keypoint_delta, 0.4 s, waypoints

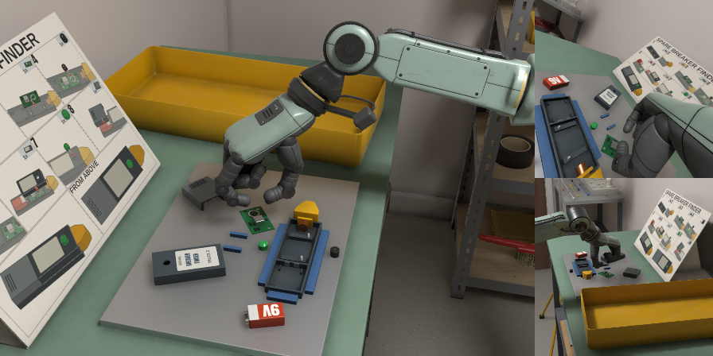R -19 552 743, -8 100 -3, -95 -8 -28, 8, tips 22 37 128, 24 76 130, 8 52 90, -13 49 80. Camera 600, 0 56 83, 100 0 0

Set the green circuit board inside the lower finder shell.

R500533500t500500500i500500500m500500500r500501500
